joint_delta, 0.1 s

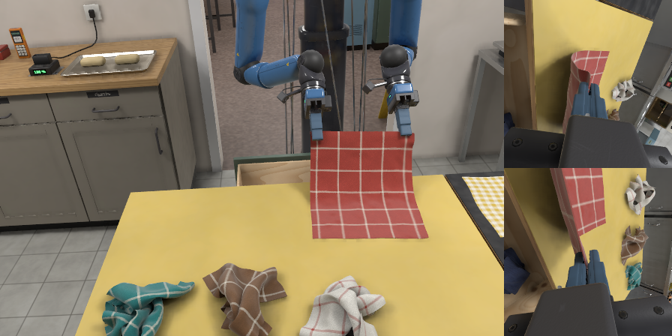R joints -39 -20 135 -29 -75 -54, 414 -83 943, 75 0 -66, 66 0 75, 6. L joints -21 -27 139 -17 -66 111, 414 153 941, 75 1 -66, 66 -1 75, 2. Torso joints 681. Base. Camera 1492 -210 1547, -84 -4 -54, -1 100 -7

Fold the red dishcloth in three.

R481482502491500523501 L487478502491508518498
